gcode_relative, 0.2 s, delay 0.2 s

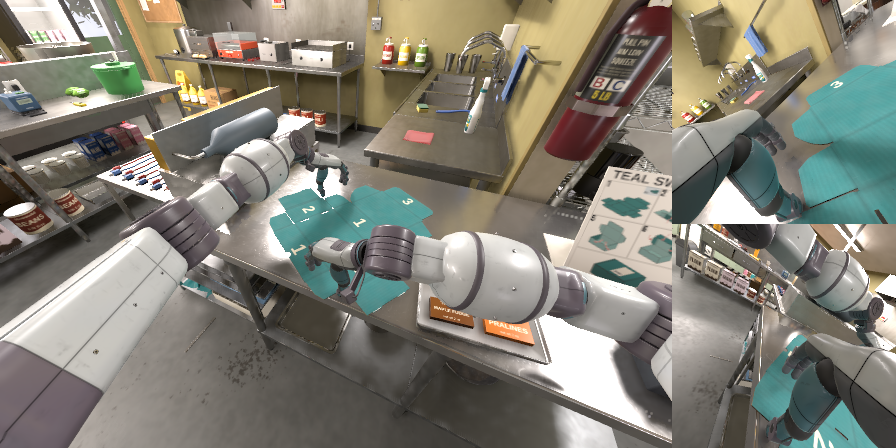R 577 24 29, 12 11 -99, 71 69 16, 82, tips 21 7 153, 30 109 155, 6 110 154. L 1004 12 29, 10 -13 -99, -60 78 -17, 82, tips 21 -7 153, 30 -109 155, 6 -109 154. Base. Head 0 42. Camera 202 0 551, 74 0 -67, 0 -100 0

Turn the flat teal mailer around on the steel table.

T1 G91 G1 X7.7 Y-9.8 Z0.6 A0.1 B0.1 C2.4 S82.5
T1 M100 (thumb) -1.0 -0.6 -0.1
T2 G91 G1 X0.4 Y20.3 Z0.9 A-0.1 B0.1 C-1.8 S82.6
